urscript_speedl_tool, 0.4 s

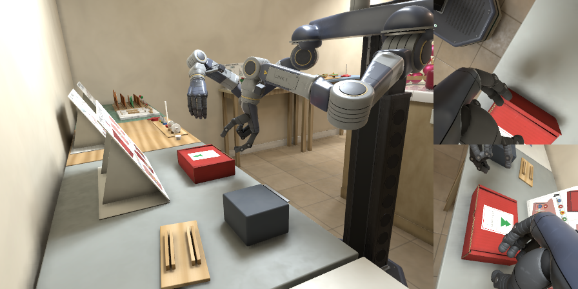R -67 223 1115, 0 100 0, 2 0 -100, 26, tips 15 26 124, 21 67 125, 4 68 125, -12 68 122, -28 70 109. L 30 266 871, -78 63 -1, -63 -78 -6, 50, tips 15 -14 124, 24 -80 125, 6 -79 125, -10 -40 66, -22 -39 59. Base. Camera 397, -2 30 95, 100 6 0

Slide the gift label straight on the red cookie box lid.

speedl(in_tool([-0.005, -0.042, -0.020, 0.02, -0.01, 0.09]), a=5) # right
rq_move(187) # right
set_thumb([0.000, 0.000, 0.000]) # right
set_index([0.000, 0.000, 0.000]) # right
set_middle([0.000, 0.000, 0.000]) # right
set_ring([0.000, 0.000, 0.000]) # right
set_little([0.000, 0.000, 0.000]) # right
speedl(in_tool([-0.001, 0.000, 0.000, 0.00, 0.00, 0.00]), a=5) # left
rq_move(121) # left
set_thumb([0.000, 0.000, 0.000]) # left
set_index([0.000, 0.000, 0.000]) # left
set_middle([0.000, 0.000, 0.000]) # left
set_ring([0.000, 0.000, 0.000]) # left
set_little([0.000, 0.000, 0.000]) # left
set_base([0.000, 0.000, 0.000])
